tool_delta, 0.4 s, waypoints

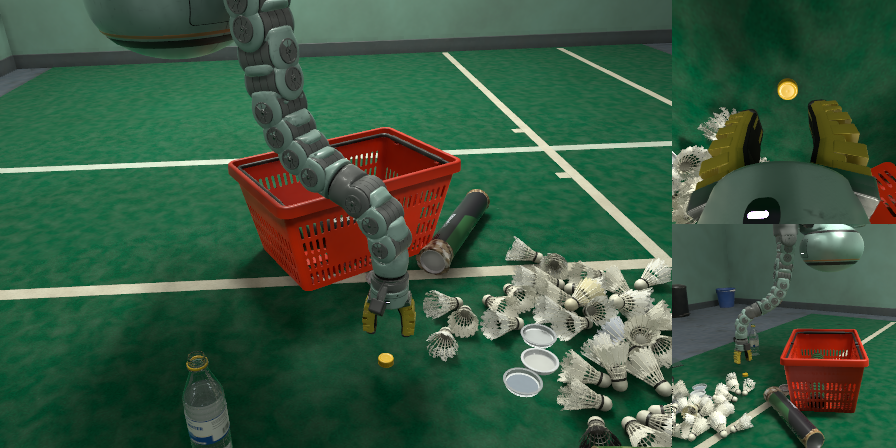R 80 686 887, 0 100 0, -98 0 18, 46. Camera 783, -1 46 89, 100 3 0

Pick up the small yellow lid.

R498504556501500500498
